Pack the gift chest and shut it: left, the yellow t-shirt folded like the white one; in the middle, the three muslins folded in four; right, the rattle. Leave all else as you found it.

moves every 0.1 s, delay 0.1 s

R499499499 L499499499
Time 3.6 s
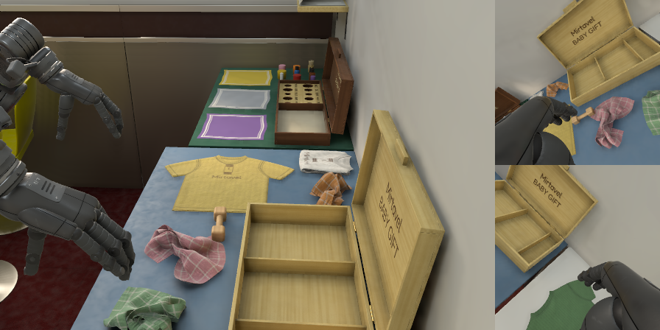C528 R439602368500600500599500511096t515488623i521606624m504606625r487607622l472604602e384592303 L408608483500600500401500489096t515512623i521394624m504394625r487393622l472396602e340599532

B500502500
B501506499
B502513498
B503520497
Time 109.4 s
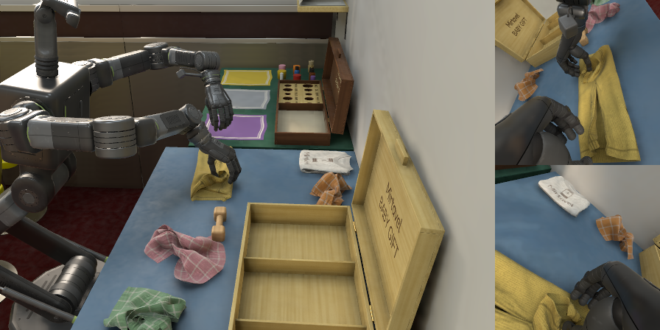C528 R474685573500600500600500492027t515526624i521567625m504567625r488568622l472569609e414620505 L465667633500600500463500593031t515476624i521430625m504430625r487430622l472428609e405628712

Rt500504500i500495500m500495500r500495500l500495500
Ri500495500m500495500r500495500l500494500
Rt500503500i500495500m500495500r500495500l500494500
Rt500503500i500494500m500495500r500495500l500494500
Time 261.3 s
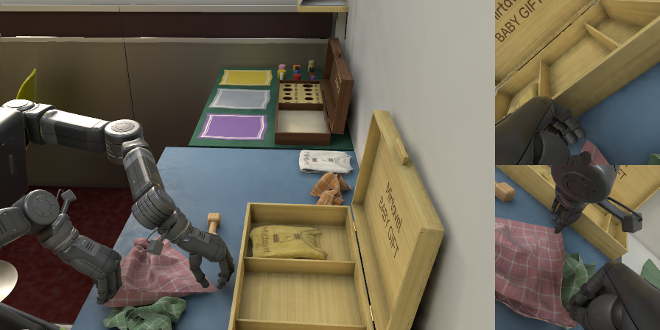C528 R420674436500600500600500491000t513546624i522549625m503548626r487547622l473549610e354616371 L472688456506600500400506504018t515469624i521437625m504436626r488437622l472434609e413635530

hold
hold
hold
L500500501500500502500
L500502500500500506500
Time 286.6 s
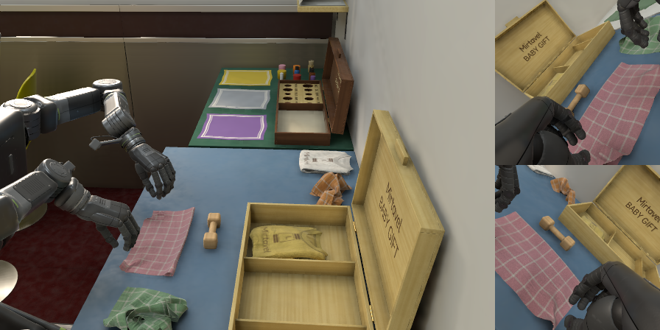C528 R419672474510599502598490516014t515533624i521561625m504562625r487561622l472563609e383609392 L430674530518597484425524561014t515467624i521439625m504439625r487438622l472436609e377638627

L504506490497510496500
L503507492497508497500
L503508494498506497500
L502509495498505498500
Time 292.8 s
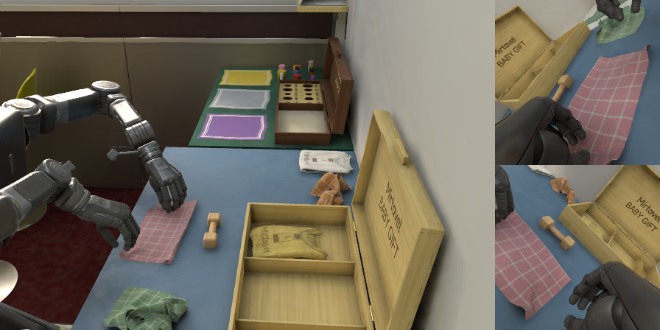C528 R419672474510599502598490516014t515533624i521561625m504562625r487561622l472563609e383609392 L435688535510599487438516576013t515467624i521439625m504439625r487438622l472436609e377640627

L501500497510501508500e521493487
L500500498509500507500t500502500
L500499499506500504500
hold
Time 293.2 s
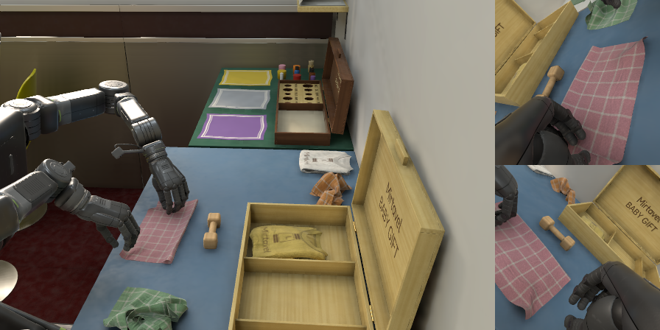C528 R419672474510599502598490516014t515533624i521561625m504562625r487561622l472563609e383609392 L435689535500600499437501578015t515468624i521439625m504439625r487438622l472436609e384638623

Lt500499500
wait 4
L500499499
hold
hold
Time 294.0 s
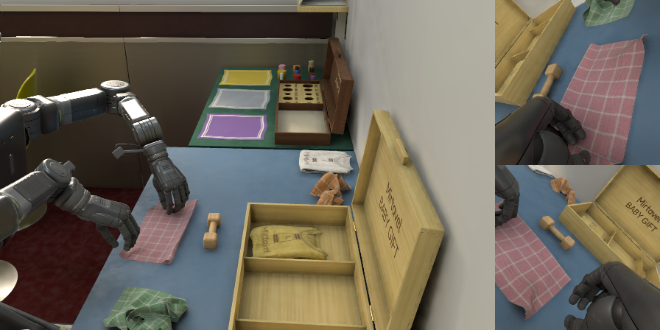C528 R419672474510599502598490516014t515533624i521561625m504562625r487561622l472563609e383609392 L436689535499600501437498578014t515468624i521439625m504439625r487438622l472436609e385637622

hold
L499500499
L499501499
hold
Lt501500500
hold
Li500500501
hold
Lt501499500
Li501499500
Lt500502500i501495500m500497500r500497500l500497500
L497501502t500509500i501488500m500492500r500492500l500492500
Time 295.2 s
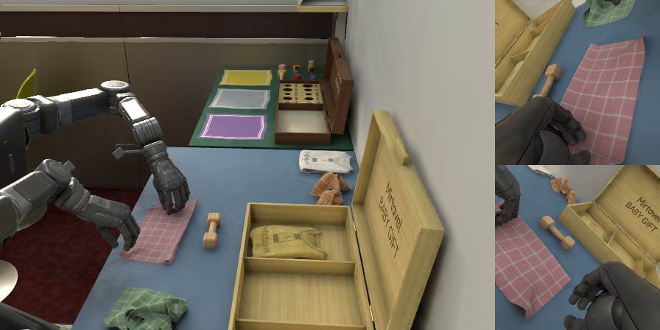C528 R419672474510599502598490516014t515533624i521561625m504562625r487561622l472563609e383609392 L436689535499600501437499578013t515467624i521440625m504439625r487438622l472436609e385638622

L496501503t500517500i500481500m500487500r501491500l500489500
L496501504t500524499i500475499m500486500r500486500l500487500
L497501503t500528498i499472498m500484501r500483500l500482500
L497501503t501530497i499471497m500481501r500486500l501486499
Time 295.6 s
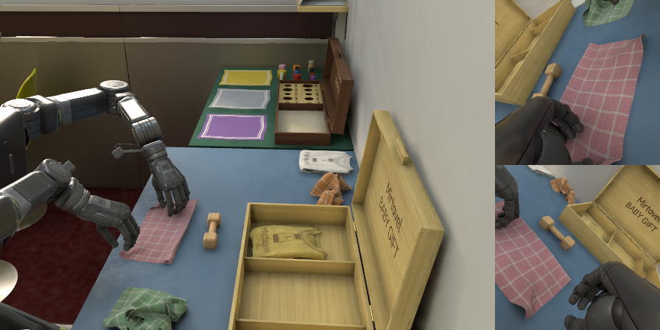C528 R418672474510599502598490516014t515533624i521561625m504562625r487561622l472563609e383609392 L435689536499600501437499578042t515482624i521423625m504426625r488427622l472424609e384637623

L496501503t501523497i499484498m500480500r500486499l501491499
L496501503t500502500i500502501m500483499l501496499
L496501502t499491502i500510502m500488499
L497501502t499489503i501509503l500497499
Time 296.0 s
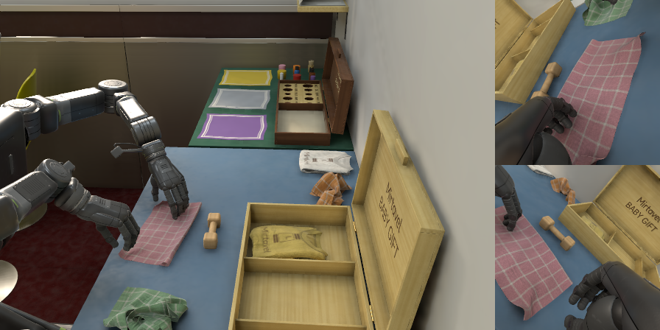C528 R419672474510599502598490516014t515533624i521561625m504562625r487561622l472563609e383609392 L434689537499600501437499578090t516507622i521401624m504404624r487408621l473408608e382637624

L497500503i500504501m500498500
L497500503m500500501
L496500503t500499500i500503500m500503501
L496500503m500504501
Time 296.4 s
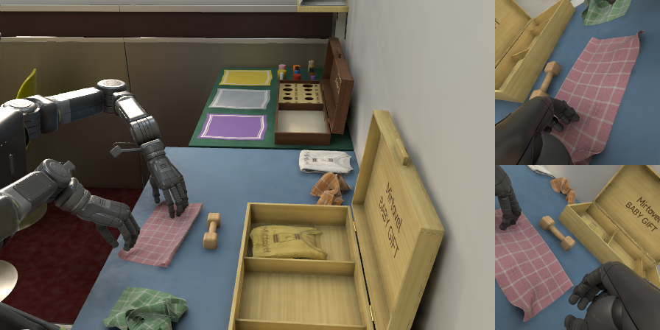C528 R419672474510599502598490516014t515533624i521561625m504562625r487561622l472563609e383609392 L433689538499600501437499578081t515499625i521407625m504400624r487407621l473406607e381637625

L497501503i500501500m500506501
L497501502m500506501
L497501502m500507501
L496501503
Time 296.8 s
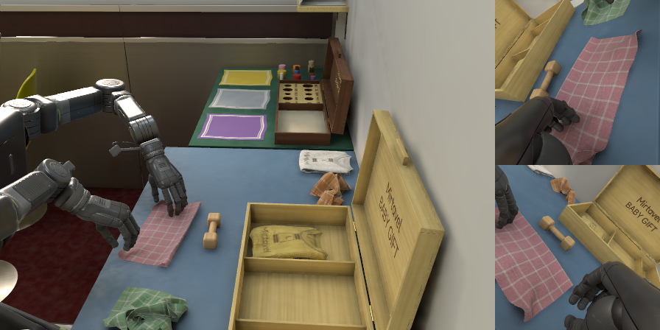C528 R419672474510599502598490516014t515533624i521561625m504562625r487561622l472563609e383609392 L432689539500600501437499578078t515499624i521408625m504404625r487407621l473406607e380637626

L496501503m500506501
L496501503
L497501503
L497501503m500503500
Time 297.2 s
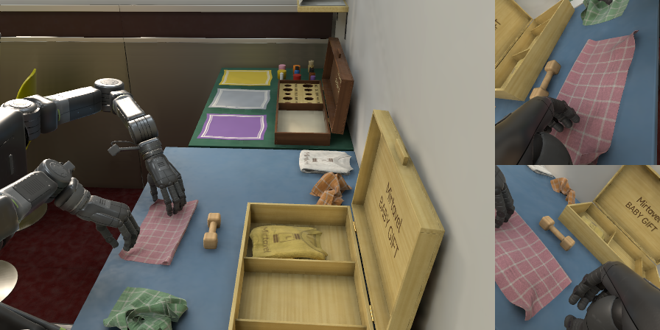C528 R419672474510599502598490516014t515533624i521561625m504562625r487561622l472563609e383609392 L431689540500600501437499578076t515499624i521408625m504408626r487407621l473406607e378637627

hold
L498502501
hold
hold
L498499500m500501501
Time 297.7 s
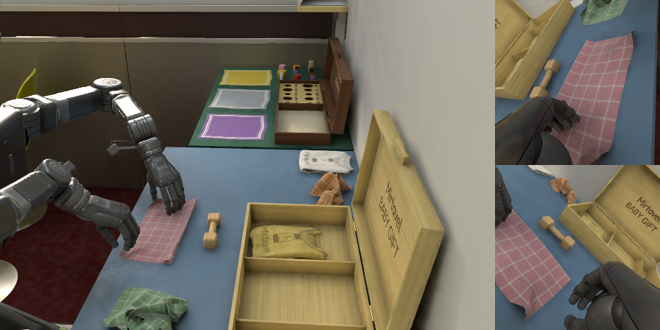C528 R419672474510599502598490516014t515533624i521561625m504562625r487561622l472563609e383609392 L431689541500600501437499578075t515499624i521408625m504409625r487407621l473406607e378637627

L498497500
L499497500
hold
Lm500498499
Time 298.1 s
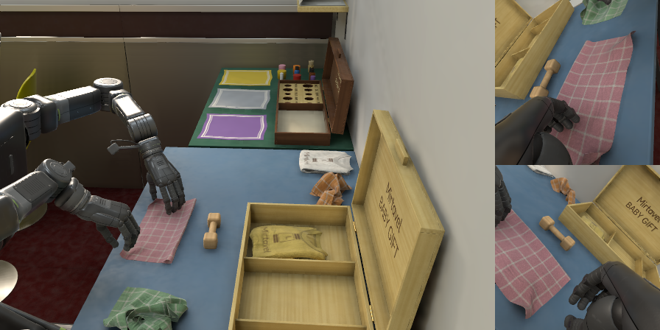C528 R419672474510599502598490516014t515533624i521561625m504562625r487561622l472563609e383609392 L431688541499600501437498578075t515499624i521408625m504409626r487407621l473406607e378637627

hold
L499498500t500498500i500504500m500503499r500504500l500502501
L497497503t500492500i500509500m500509500r500509500l500508502
L494496506t500489500i500513500m500512500r500513500l500511502
L493497508t500489500i500513500m500512500r500513500l500511501
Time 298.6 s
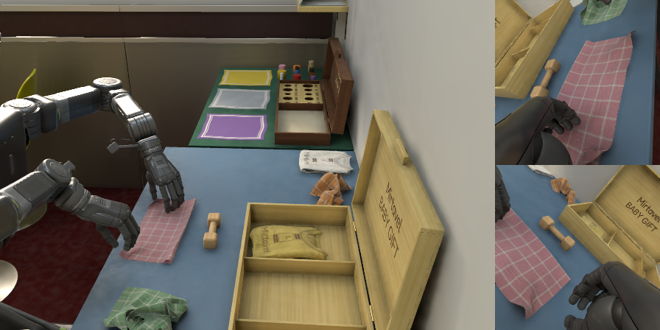C528 R419672474510599502598490516014t515533624i521561625m504562625r487561622l472563609e383609392 L430688542499600501437498578060t515492625i521417625m504417625r487416621l473414610e376636628

L493498508t500490500i500512500m500512500r500512500l500511500
L493499507t500490500i500506500m500510500r500510500l500510500
L493499507t500490500i500504500m500505500r500505500l500503500
L493499507t500499500m500501500r500503500l500504500
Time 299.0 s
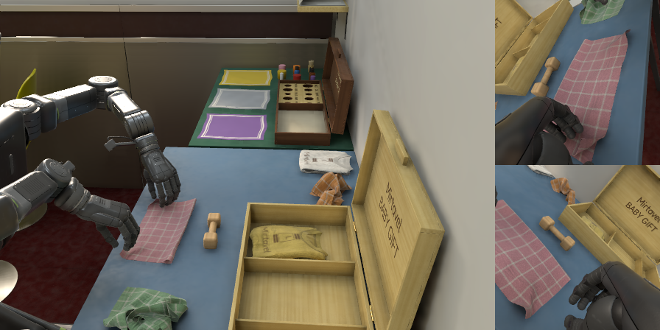C528 R419672474510599502598490516014t515533624i521561625m504562625r487561622l472563609e383609392 L427688545499600501437498578035t515479625i521428625m504430625r487429621l473426610e372636630

L493499507t501489498i500509499m500504499
L493499507t500497500i500502500m500501500
L493499508t501489497i500504499m500503499
L493499508t499502501i500497501m500499501
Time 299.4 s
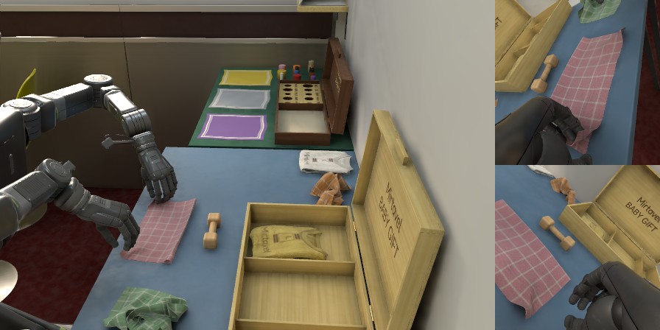C528 R419672474510599502598490516014t515533624i521561625m504562625r487561622l472563609e383609392 L425688548499600501437498578026t516473624i521433625m504432625r487430621l473429610e369635632

L493499507
L493499507
L493499507t500502500
L492499507
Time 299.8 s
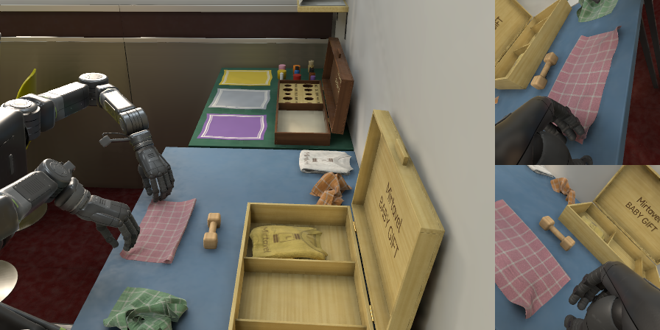C528 R419672474510599502598490516014t515533624i521561625m504562625r487561622l472563609e383609392 L422688552499600501437499578029t515475625i521431626m504431626r487430621l473429610e363634634

L493497507
L499486507500505500500
L506476506499510499500
L512474505499513499500
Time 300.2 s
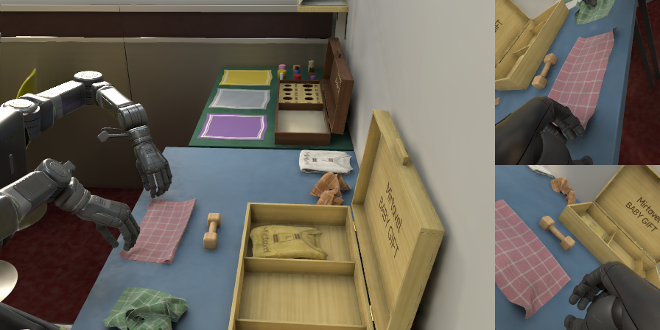C528 R419672474510599502598490516014t515533624i521561625m504562625r487561622l472563609e383609392 L421683555500600501443499582030t515475624i521431626m504431626r487430621l473429610e360633635

L515477504500514500500
L519480503500514500500
L522483501500513500500
L527486500500513500500
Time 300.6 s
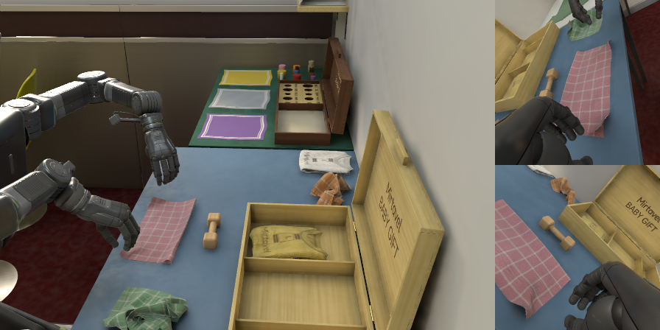C528 R419672474510599502598490516014t515533624i521561625m504562625r487561622l472563609e383609392 L430675557500600500460500592030t515475624i521431626m504431626r487430621l473429610e367633633

L531488500500513500500e529498486
L536491499500513500500
L537493499500513499500
L524497498500508499500
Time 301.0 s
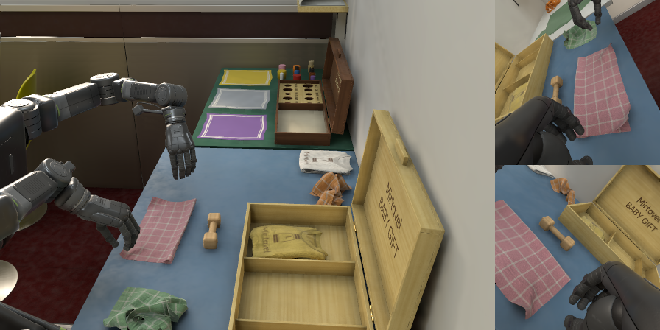C528 R419672474510599502598490516014t515533624i521561625m504562625r487561622l472563609e383609392 L444671557500600500479500598030t515475624i521431626m504431626r487430621l473429610e381633626

L508498499501503500500
hold
hold
hold
